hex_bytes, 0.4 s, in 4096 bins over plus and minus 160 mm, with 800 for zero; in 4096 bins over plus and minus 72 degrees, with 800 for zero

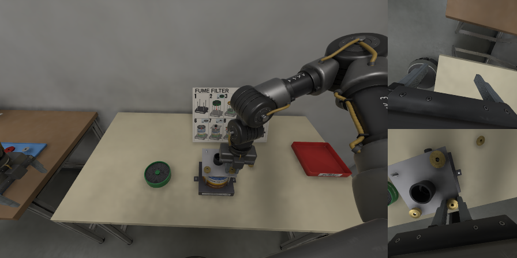R 141 506 306, 0 100 0, 100 0 -8, 24. L -563 507 244, 0 100 0, 5 0 100, 110. Base. Camera 1519, 0 70 72, 100 0 0

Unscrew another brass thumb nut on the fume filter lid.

8037F97FE8037FD7ADE28800800800800800800000800800800
